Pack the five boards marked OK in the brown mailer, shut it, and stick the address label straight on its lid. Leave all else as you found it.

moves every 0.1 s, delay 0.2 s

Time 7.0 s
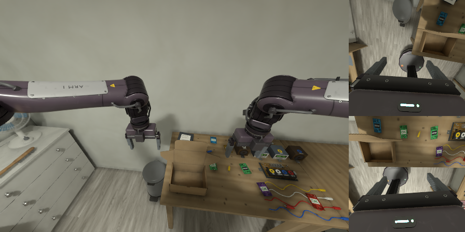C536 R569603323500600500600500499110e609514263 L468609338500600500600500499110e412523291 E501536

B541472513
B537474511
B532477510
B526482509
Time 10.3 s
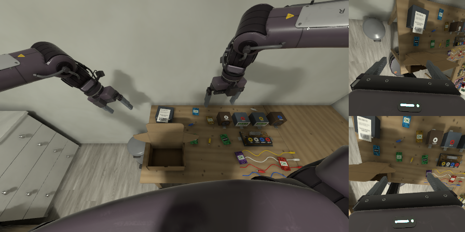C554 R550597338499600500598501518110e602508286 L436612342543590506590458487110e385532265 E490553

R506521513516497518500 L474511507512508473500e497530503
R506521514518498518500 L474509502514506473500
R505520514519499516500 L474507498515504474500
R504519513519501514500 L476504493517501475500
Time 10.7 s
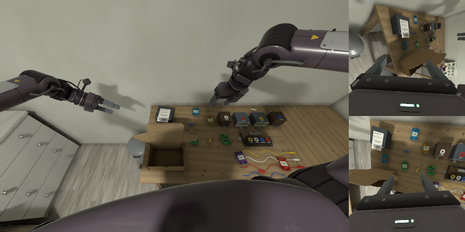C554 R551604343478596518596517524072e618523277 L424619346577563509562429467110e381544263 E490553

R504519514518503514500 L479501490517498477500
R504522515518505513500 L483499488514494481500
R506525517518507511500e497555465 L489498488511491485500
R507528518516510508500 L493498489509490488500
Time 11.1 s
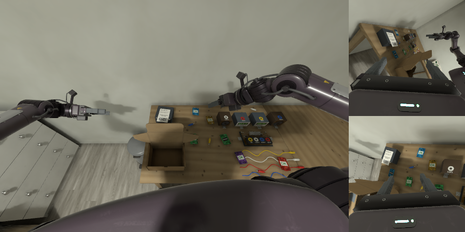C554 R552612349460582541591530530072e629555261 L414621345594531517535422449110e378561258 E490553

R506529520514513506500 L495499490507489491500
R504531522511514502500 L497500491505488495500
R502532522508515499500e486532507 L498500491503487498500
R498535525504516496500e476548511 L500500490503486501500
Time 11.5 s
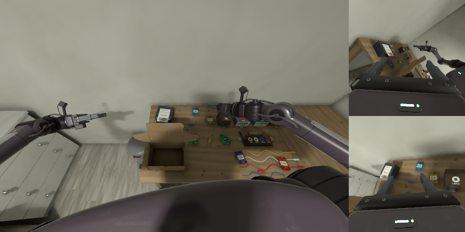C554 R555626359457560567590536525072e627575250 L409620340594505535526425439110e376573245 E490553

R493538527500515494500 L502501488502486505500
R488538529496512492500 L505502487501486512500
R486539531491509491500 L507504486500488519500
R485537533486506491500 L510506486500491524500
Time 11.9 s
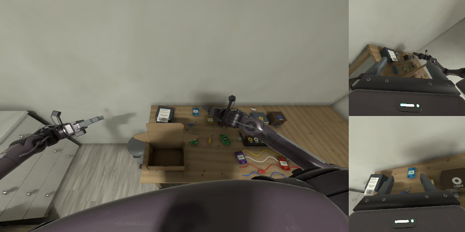C554 R554642371477557579595530506072e617593254 L409621336584505553541428443110e374575228 E490553

R486535532482504491500 L511508487500494528500
R489531529481502493500 L511508488499497531500
R492526524481500494500 L511507488500499531500
R495522519482499495500 L510505488501500529500
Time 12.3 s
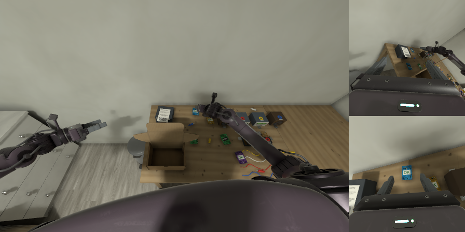C554 R547659385494574567598515491072e597608272 L413624331569533565571449451110e371558217 E490553

R496518515484499496500 L509505489502501527500
R497514511486499496500 L507503492502501522500
R498511508488499496500 L505502495501501516500
R500506504 L502501497501501509500
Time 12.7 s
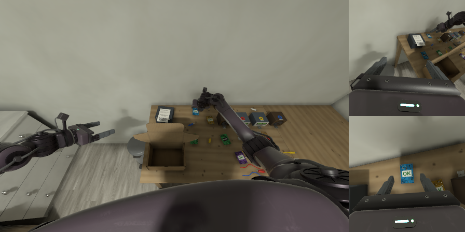C554 R544670394501590544599505489072e578606290 L417627326547558566586486451110e371549214 E490553

hold
R502499498500500500500
hold
hold
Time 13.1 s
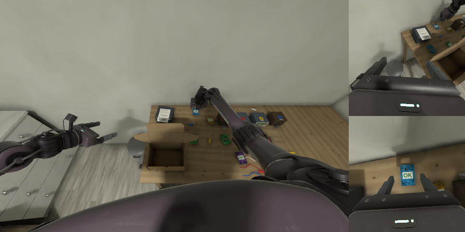C554 R543673397503594534600500490072e571602298 L418628325538564567587500450110e371548213 E490553

L501499500
R501499499
R501499498
hold
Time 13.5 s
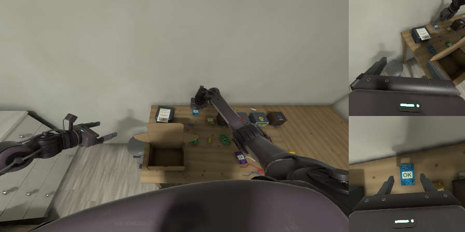C554 R543673397503594534600500490072e570602298 L418628325539564567587500450110e371548214 E490553

R502499498
hold
hold
R501510499
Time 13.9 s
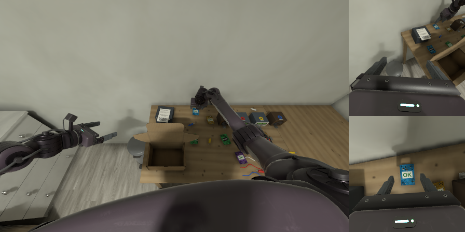C554 R543673397503594534600500490072e571602298 L418628325539564567587500450110e371548214 E490553

R501520499
R500522498500501500500
R500519499
R501514499
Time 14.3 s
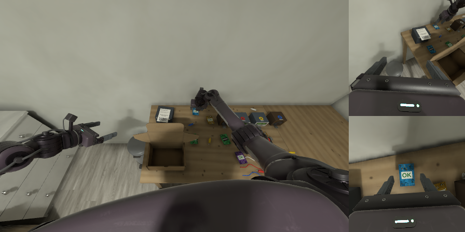C554 R544678397504594534600500490072e570602298 L418628325539564567587500450110e371548214 E490553

R501508499
R501504498
R501500498
hold
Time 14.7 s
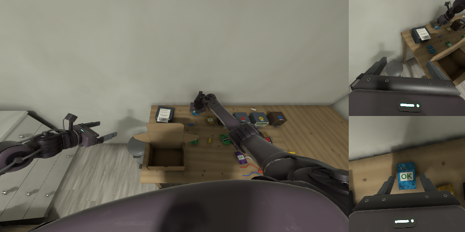C554 R544685397504594534599500489072e567602299 L418628325539564567587500450110e371548214 E490553

hold
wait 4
R500499498
hold
hold
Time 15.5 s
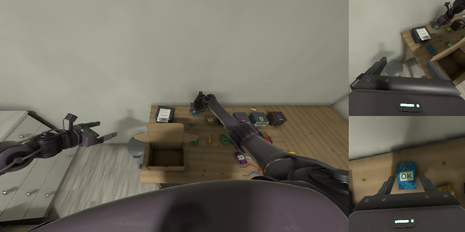C554 R543685397504594534599500489072e567602299 L418628325539564567587500450110e371548214 E490553

hold
R501498499
R501498499500500500472
hold
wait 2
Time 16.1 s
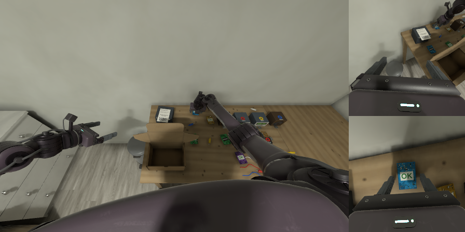C554 R543685397504594534599500489072e567602299 L418628325539564567587500450110e371548214 E490553

hold
hold
hold
hold
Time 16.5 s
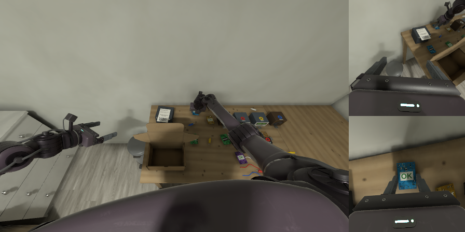C554 R543685397504594534599500489049e567602299 L418628325539564567587500450110e371548214 E490553

R501497497500500501493
R503487490500500501504
R506477480
R511474466501500500500
R514476456e530516465
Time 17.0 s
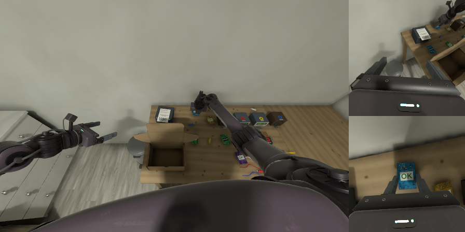C554 R544681394503594534599500489049e570603296 L418628325539564566587500450110e371548213 E490553

R515478451501500501500e527514463
R514481450
R513484450501501500500
R512484449501501500500
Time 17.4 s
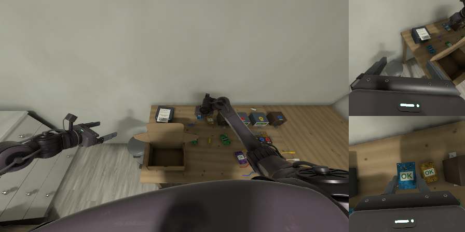C554 R549670375503593536599501490049e583611281 L418628325539564567587500450110e371548214 E490553

R509485448
R506486447500500501500e507506461
R501487447501500501500
R497489447
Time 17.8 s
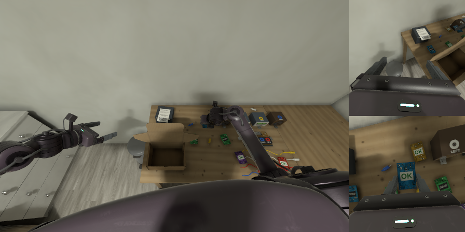C554 R553663353503593538599502489049e589616262 L418628325539564567587500450110e371548214 E490553

R491491447500500500500
R485492448501500501500
R479494450
R473496453501499501500
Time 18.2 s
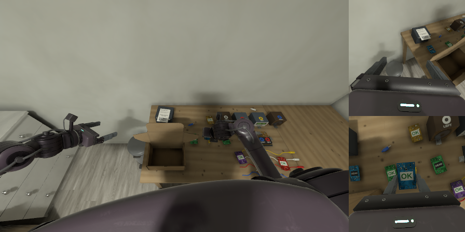C554 R551658330502592540599503489049e591617244 L418628325539564567587500450110e371548214 E490553

R465497460 L501499499
R459498467500498500500e505498511
R454499477499497500500e479517512
R449501486497496500500e460526509
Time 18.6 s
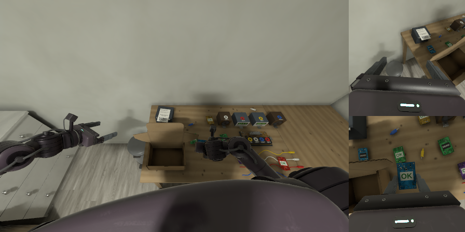C554 R537656311501591541599503490049e600610235 L418628326539564567587500450110e370549215 E490553

R446502494497496499500e451527511
R446502500498497499500e450523518
R447502503497496499500e450518520
R449502504497496499500e453512521
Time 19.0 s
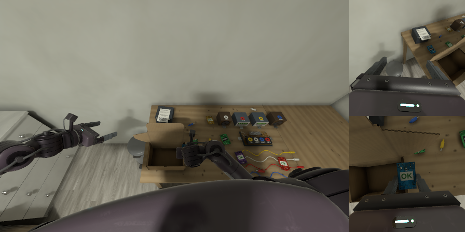C554 R514657306501593538600501496049e586619240 L418628325539564567587500450110e371548215 E490553

R458501502498497500500
R468500501
R484500500
R497499499
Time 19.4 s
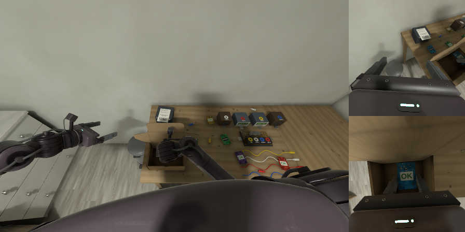C554 R493658307500594534600500500049e567625249 L418628325539564566587500450110e371548214 E490553

hold
hold
R501500499
hold
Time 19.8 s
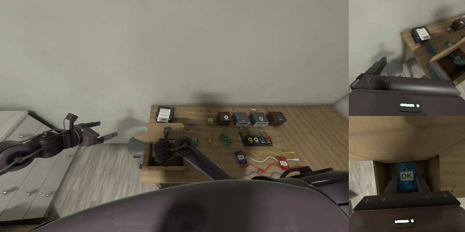C554 R490658307500594534600500500049e564625252 L418628325539564567587500450110e371548215 E490553

R500507500
R501520500
R501531500
R501537499
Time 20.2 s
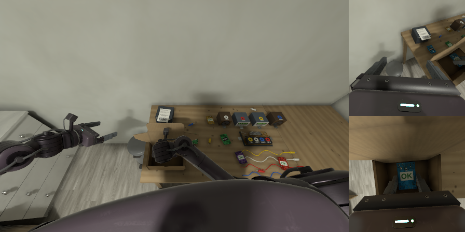C554 R490660307500594534600500500049e565625253 L418628325539564567587500450110e371548215 E490553

R501538499
R501534499
R501527499
R501519499
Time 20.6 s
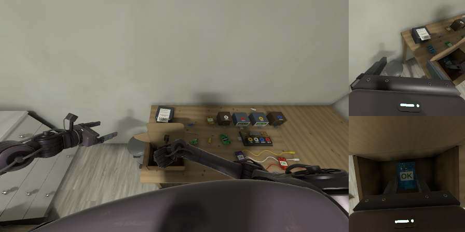C554 R490675307500594535600500500049e573620268 L418628325539564567587500450110e371548214 E490553

R501510499500499500517
R501503499
hold
hold
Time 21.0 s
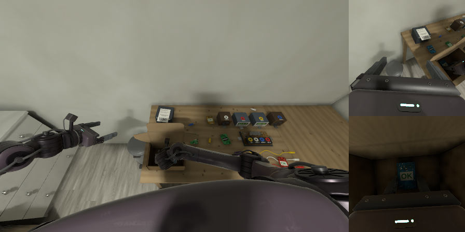C554 R490684307500594534600500501049e575616276 L418628325539564567587500450110e371548214 E490553

hold
hold
R501490499500502500500
R501473499500504501500
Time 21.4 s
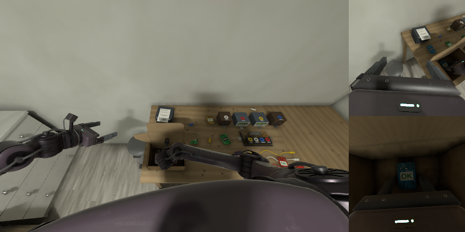C554 R490684307500594534600500501066e575616277 L418628325539564567587500450110e371548214 E490553

R505459498500507501500
R513452497500510500500e482518447
R525454496500512499531e483514444
R538462496500515499500e493507450
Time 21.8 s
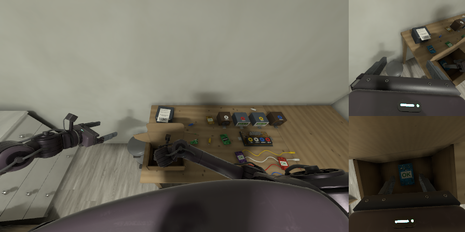C554 R491673307501594534600501495066e573621266 L418628325539564567587500450110e371548214 E490553

R549475495500517499500e506501458
R555489495499516498500
R557499496499515498500
R558503497500515499500
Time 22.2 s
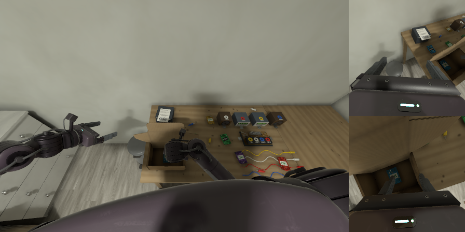C554 R509657305510594532596500470070e571624243 L418628325539564567587500450110e371548215 E490553

R556504501500515499500
R556505505499515499500e510491476
R554506511500515500500e500494479
R551505517501515500500e494498487
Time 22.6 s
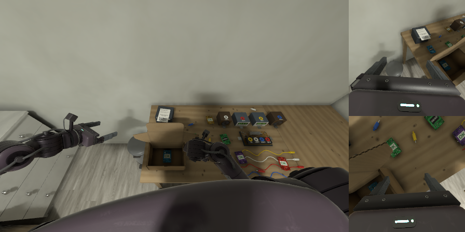C554 R534658306519594527586498449097e581620230 L418628325539564567587500450110e371548215 E490553

R548505525501515500500
R543505532501515500500
R536503538501515500500
R528502544501516500500
